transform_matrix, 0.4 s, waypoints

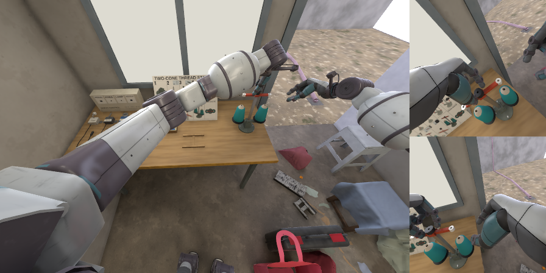R 851 -299 281, 12 66 -74, 98 -17 0, 20, tips 21 30 153, 23 86 154, 8 54 93. L 850 -128 290, 0 1 -100, -100 -7 0, 3, tips 3 -42 153, 41 -75 155, 9 -55 88. Base. Camera 117 15 752, 61 13 -78, 20 -98 0
right matrix: 0.128 0.985 0.116 0.851 0.730 -0.173 0.661 -0.299 0.671 0.001 -0.741 0.281; gripper: 0.020; thumb: 0.021 0.030 0.153; index: 0.023 0.086 0.154; middle: 0.008 0.054 0.093
left matrix: 0.070 -0.998 0.000 0.850 -0.998 -0.070 0.009 -0.128 -0.009 -0.001 -1.000 0.290; gripper: 0.003; thumb: 0.003 -0.042 0.153; index: 0.041 -0.075 0.155; middle: 0.009 -0.055 0.088
base: 0.000 0.000 0.000

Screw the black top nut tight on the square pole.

right matrix: 0.128 0.985 0.116 0.851 0.730 -0.173 0.661 -0.300 0.671 0.001 -0.741 0.281; gripper: 0.021; thumb: 0.022 0.030 0.153; middle: 0.008 0.055 0.092
left matrix: 0.070 -0.998 0.001 0.850 -0.998 -0.070 0.009 -0.128 -0.009 -0.002 -1.000 0.291; gripper: 0.014; thumb: 0.022 -0.035 0.153; index: 0.023 -0.081 0.154; middle: 0.009 -0.055 0.087
